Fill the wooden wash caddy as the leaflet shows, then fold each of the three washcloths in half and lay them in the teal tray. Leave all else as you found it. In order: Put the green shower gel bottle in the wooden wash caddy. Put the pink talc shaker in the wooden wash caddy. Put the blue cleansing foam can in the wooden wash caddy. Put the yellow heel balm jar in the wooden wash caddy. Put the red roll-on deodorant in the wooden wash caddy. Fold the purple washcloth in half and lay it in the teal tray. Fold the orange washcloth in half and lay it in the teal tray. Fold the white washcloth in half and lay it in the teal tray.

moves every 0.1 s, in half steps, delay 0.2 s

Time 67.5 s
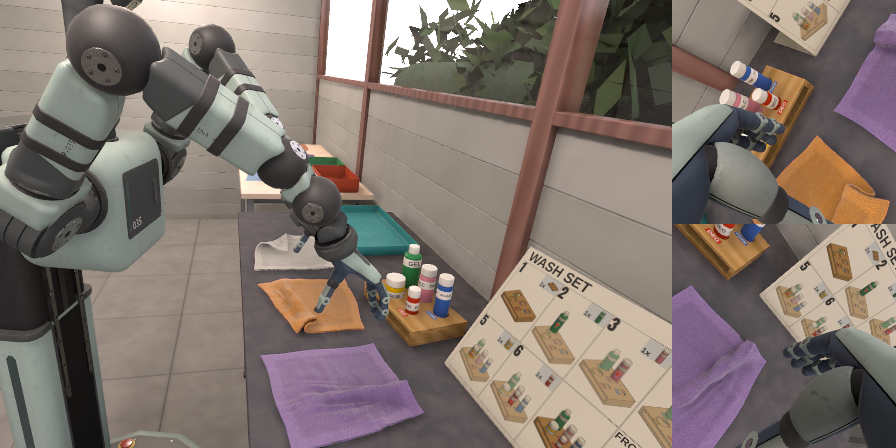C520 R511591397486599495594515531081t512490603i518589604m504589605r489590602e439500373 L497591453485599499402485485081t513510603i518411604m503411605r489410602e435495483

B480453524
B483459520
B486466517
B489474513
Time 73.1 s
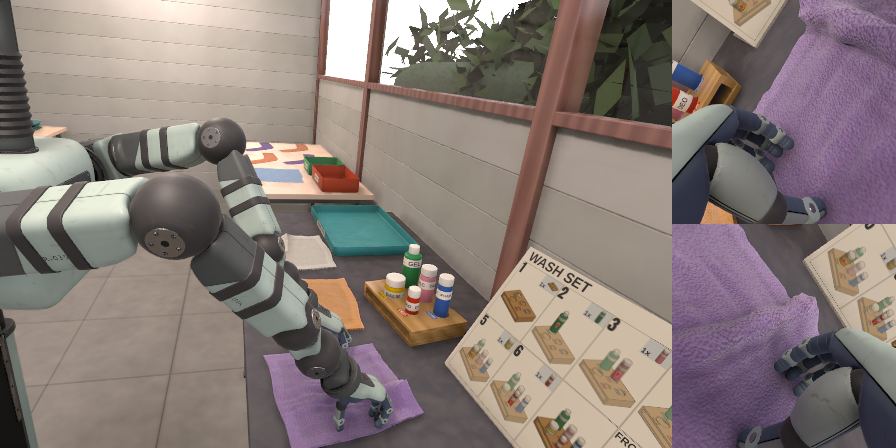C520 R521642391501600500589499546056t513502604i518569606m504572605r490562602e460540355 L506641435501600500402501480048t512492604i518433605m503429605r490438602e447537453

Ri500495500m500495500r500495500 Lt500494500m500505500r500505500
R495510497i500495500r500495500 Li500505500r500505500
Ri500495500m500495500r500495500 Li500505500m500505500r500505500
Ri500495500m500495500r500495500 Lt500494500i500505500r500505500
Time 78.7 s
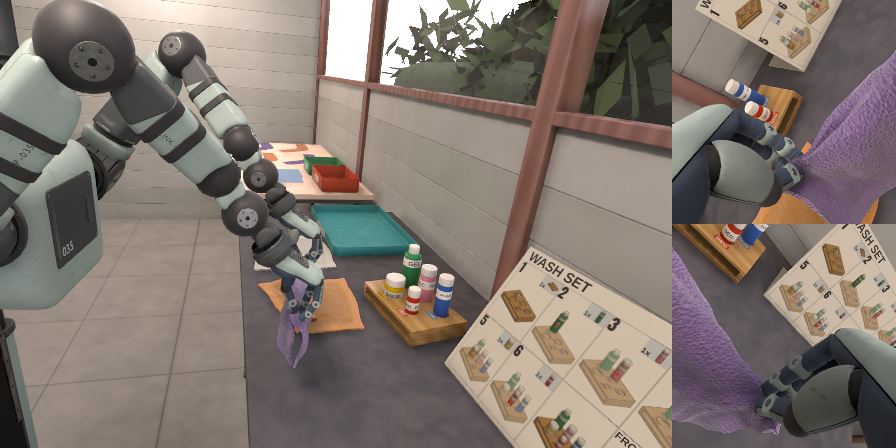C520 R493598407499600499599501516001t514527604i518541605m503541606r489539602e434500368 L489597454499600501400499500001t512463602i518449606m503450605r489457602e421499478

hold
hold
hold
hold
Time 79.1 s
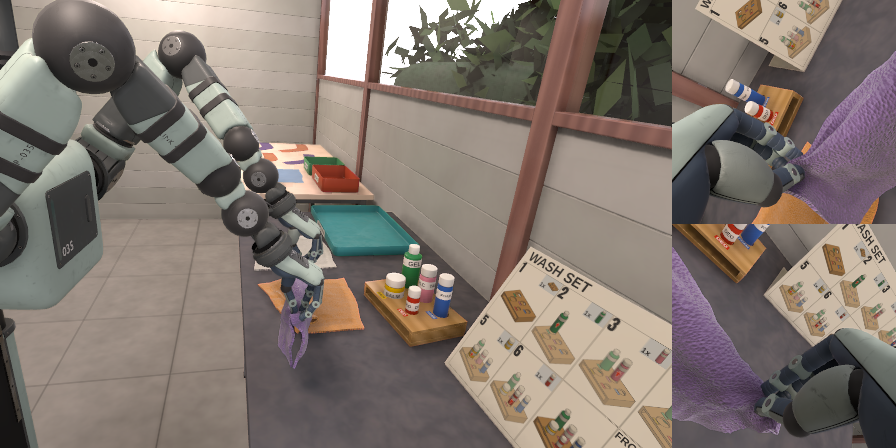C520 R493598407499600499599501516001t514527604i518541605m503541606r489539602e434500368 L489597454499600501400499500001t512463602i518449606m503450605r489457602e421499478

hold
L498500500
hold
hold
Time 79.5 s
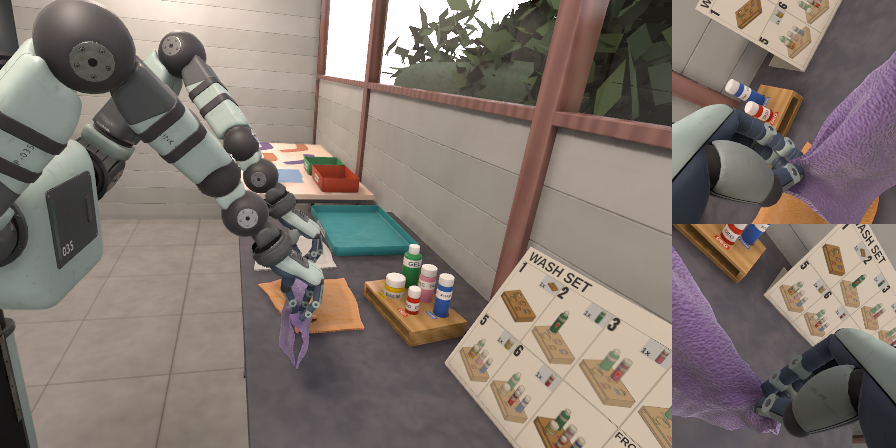C520 R493598407499600499599501516001t514527604i518541605m503541606r489539602e434500368 L489597454499600501400499500001t512463602i518449606m503450605r489457602e421499478

hold
hold
B501502501
B504507502
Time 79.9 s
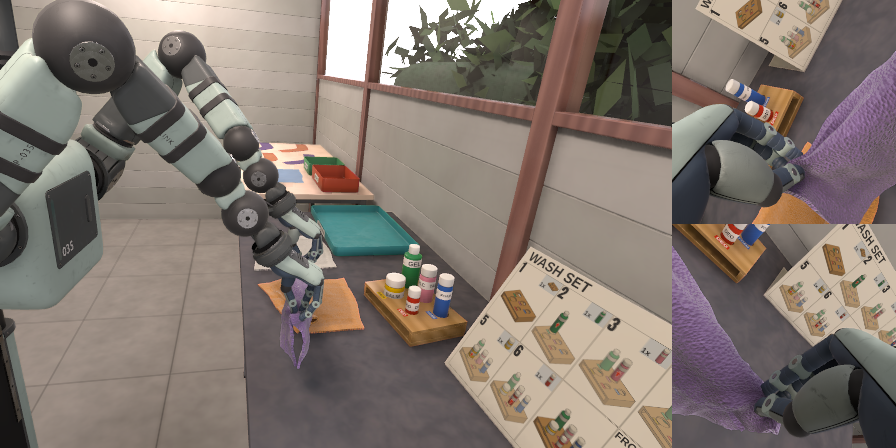C520 R493598407499600499599501516001t514527604i518541605m503541606r489539602e434500368 L489597454499600501400499500001t512463602i518449606m503450605r489457602e421499478

B509513504
B513520505
B517526507
B520532509
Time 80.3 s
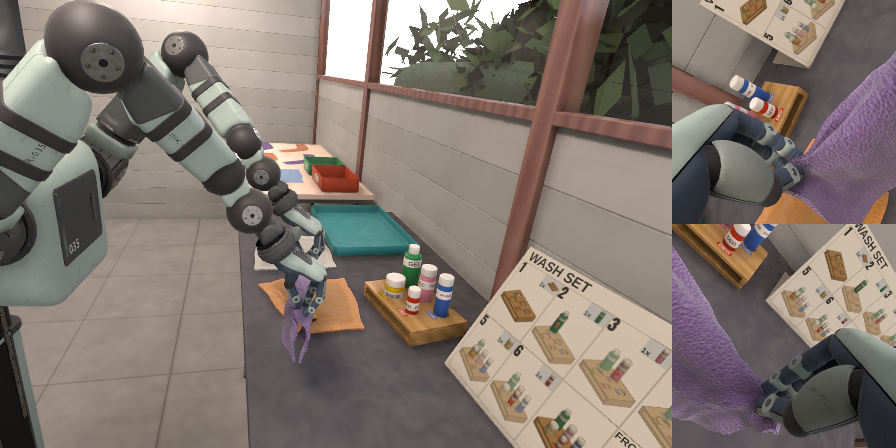C520 R494598412499600499599501517001t514527604i518541605m503541606r489539602e436500371 L491596459499600501400499499001t512463602i518449606m503450605r489457602e422499481

B523537511
B526542512
L498502502 B529546513
B532550515
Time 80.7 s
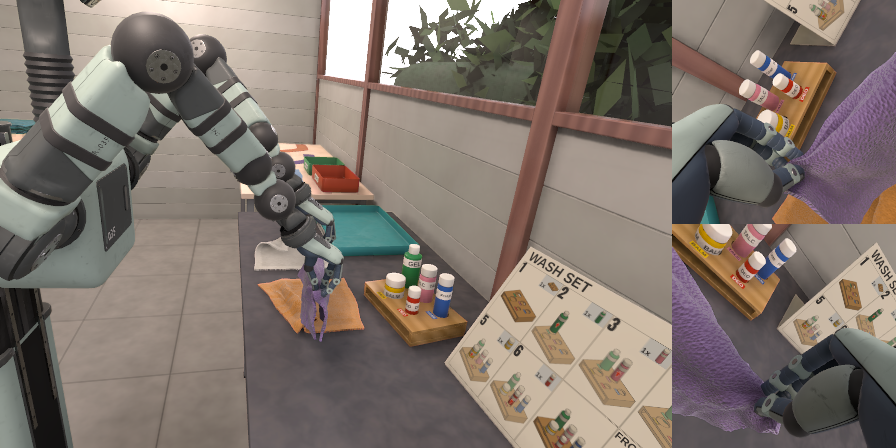C520 R502598431499600499598501520001t514527604i518541605m503541606r489539602e443500387 L497597478499600501400499496001t512463602i518449606m503450605r489457602e427499497

Lt506468478 B534553516
B535556516
B536558516
B537559517
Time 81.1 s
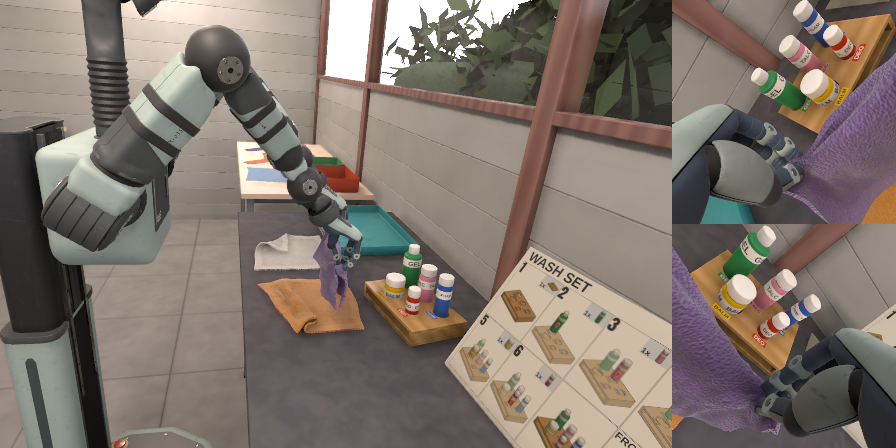C520 R513598462499600499597501524001t514527604i518541605m503541606r489539602e456500414 L506597508499600501400499492001t512463602i518449606m503449605r489457602e434499523

B538561518
B537561518
B538561518
B537558517
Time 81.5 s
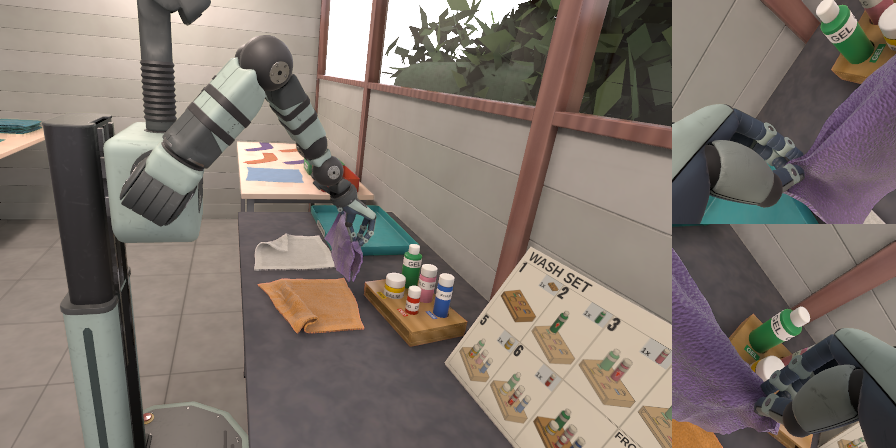C520 R523598497499600499596501529001t514527604i518541605m503541606r489539602e468500446 L513597543499600501401499486001t512463602i518449606m503449605r489457602e441499554

B536557516
B534554515
B532551515
B529547514
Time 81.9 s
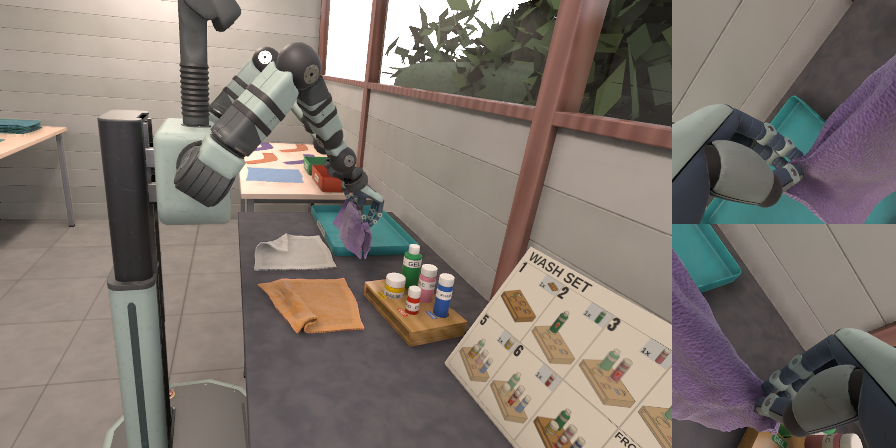C520 R532598537499600499594501534001t514527604i518541605m503541606r489539602e481500487 L520597582499600500402499481001t512463602i518449606m503449605r489457602e447499592

B527543513
R497500496 B524538511
B521533509
B517527508
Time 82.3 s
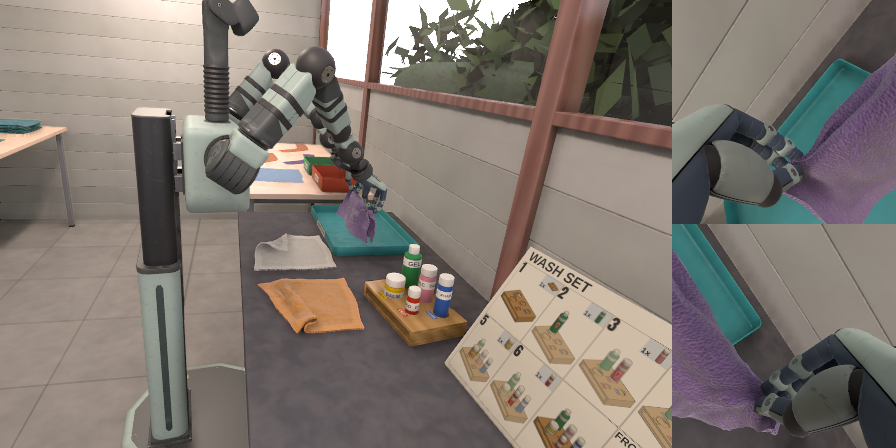C520 R536598561500600499593501538001t514527604i518541605m503541606r489539602e487500506 L522597606499600500403499477001t512463602i518449606m503449605r489457602e449499611

B513521507
B509515504
B506509502
hold
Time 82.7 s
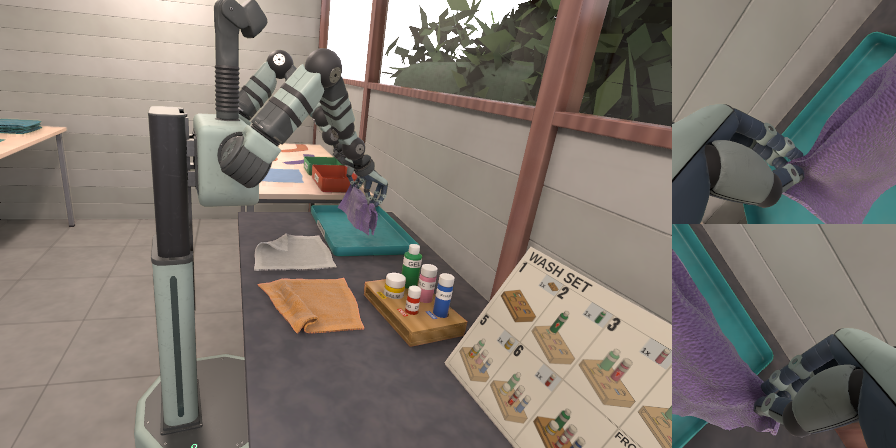C520 R538598578500600499592501540001t514527604i518541605m503541606r489539602e491500524 L523597622499600500403499475001t512463602i518449606m503449605r489457602e451499628

hold
hold
hold
hold
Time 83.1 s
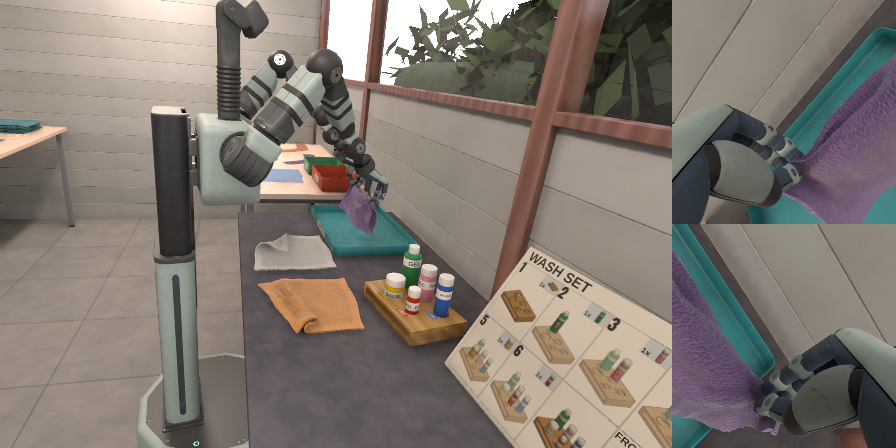C520 R538598578500600499592501540001t514527604i518541605m503541606r489539602e491500525 L524597623499600500403499475001t512463602i518449606m503449605r489457602e451499629

hold
hold
hold
hold
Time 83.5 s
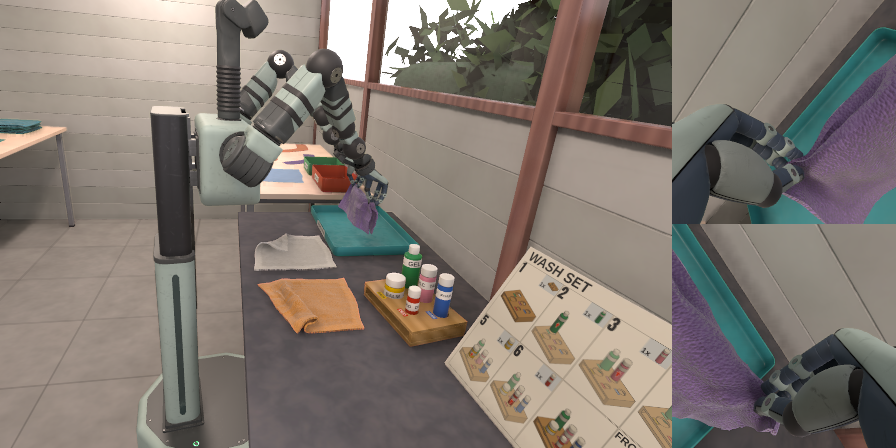C520 R538598578500600499592501540001t514527604i518541605m503541606r489539602e491500525 L524597623499600500403499475001t512463602i518449606m503449605r489457602e451499629

hold
hold
hold
hold
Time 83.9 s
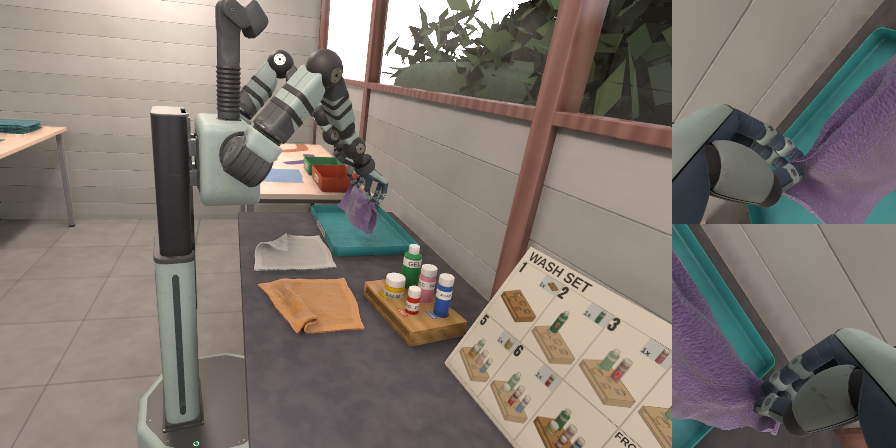C520 R538598578500600499592501540001t514527604i518541605m503541606r489539602e491500525 L524597623499600500403499475001t512463602i518449606m503449605r489457602e451499629

hold
hold
hold
hold
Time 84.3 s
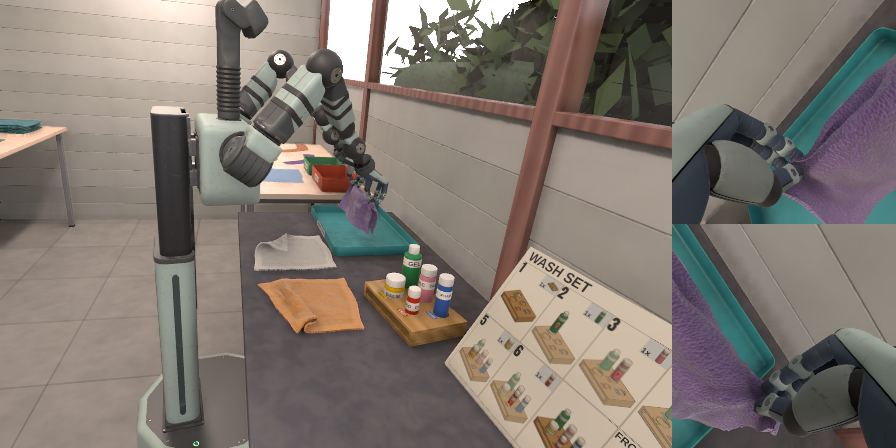C520 R538598578500600499592501540001t514527604i518541605m503541606r489539602e491500525 L524597623499600500403499475001t512463602i518449606m503449605r489457602e451499629

hold
hold
hold
hold
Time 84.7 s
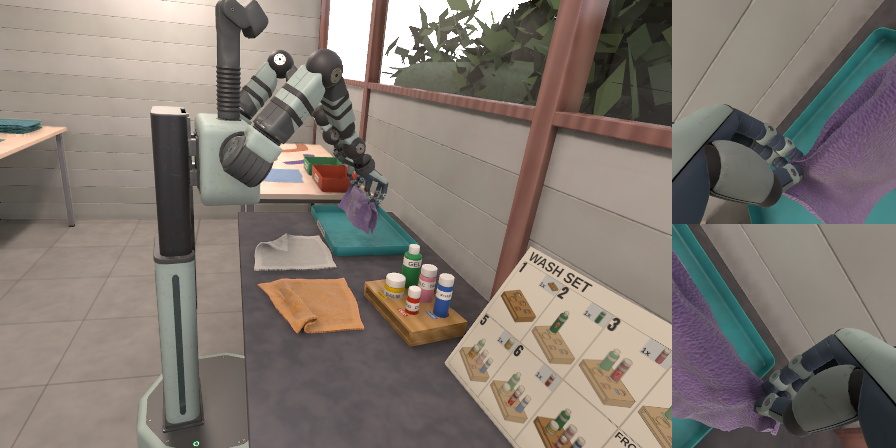C520 R538598578500600499592501540001t514527604i518542605m503541606r489539602e491500525 L524597623499600500403499475001t512463602i518449606m503449605r489457602e451499629

hold
hold
hold
hold
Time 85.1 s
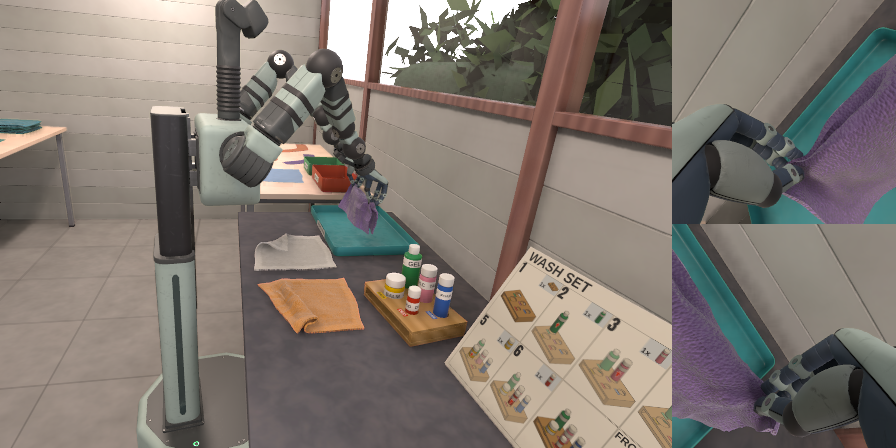C520 R538598578500600499592501540001t514527604i518542605m503541606r489539602e491500525 L524597623499600500403499475001t512463602i518449606m503449605r489457602e451499629

R482516503500504500500 L487518507500504500500
R465534509500508500500 L477538517500510498500
R454556515502512500500 L476560525500512498500
R456570516502514498500 L485572529500512498500
R490570514 L512570522498508500500
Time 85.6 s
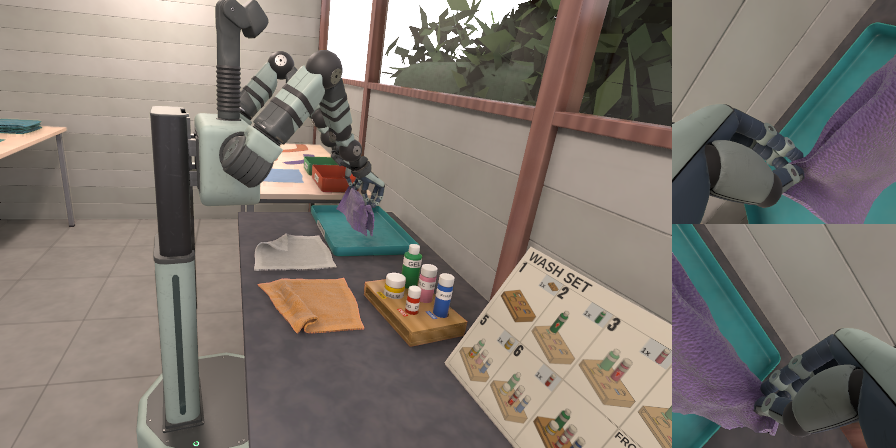C520 R534603580500600499593501536001t514527604i518541605m503541606r489539602e491502532 L521602625500600501402500480001t512463602i518449606m503449605r489457602e452503634

R531560512500504500500 L539556515
R557546512 L559542511
R568532514 L567532512
R566528516 L564528514
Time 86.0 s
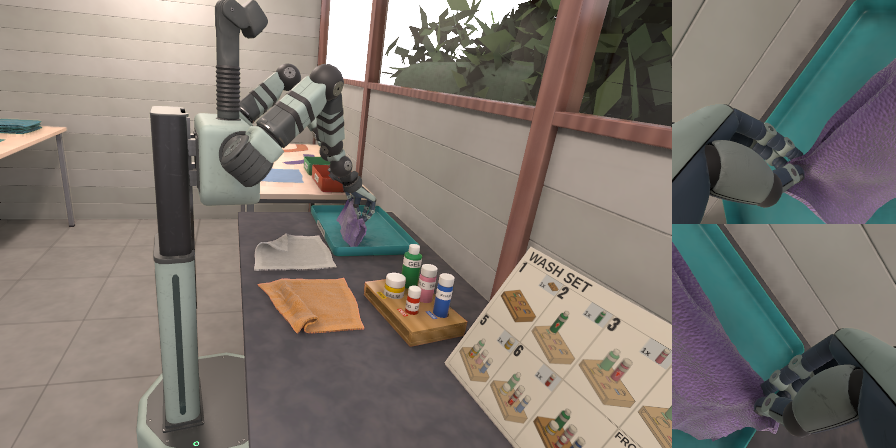C520 R535617583500600500595500531001t514527604i518541605m503541606r489539602e496512540 L525616630499600500401499484001t512463602i518449606m503449605r489457602e461513638

R560532515 L560532513
R558536513 L556536514
R555538512 L553538512
R555540512 L553540510
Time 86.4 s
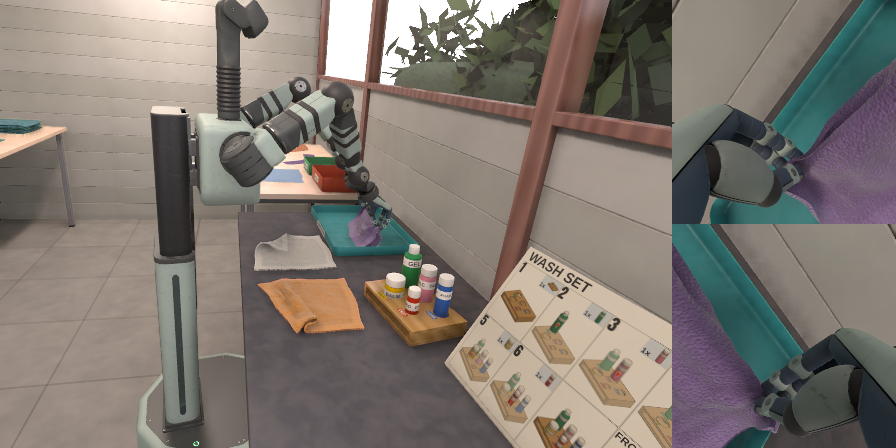C520 R549624587500600499595500531001t514527604i518541605m503541606r489539602e503522542 L540623633499600500401499484001t512463602i518449606m503449605r489457602e469524636

R554540514 L553540510
R554540514 L553540512
R551538513 L549538513
R541532511 L540530509
